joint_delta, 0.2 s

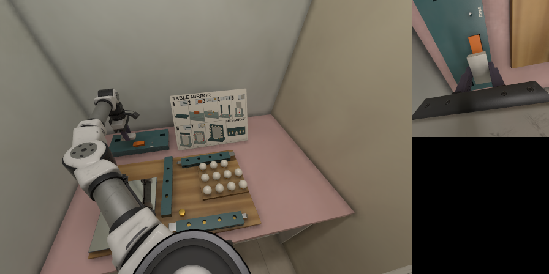R joints -42 91 95 40 85 88 93, 885 264 114, -1 0 -100, -100 2 1, 35. Torso joints 667. Base. Head -12 44. Camera 250 -17 662, 70 -14 -70, -20 -98 0

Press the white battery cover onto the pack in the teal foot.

R498498499500502491505465
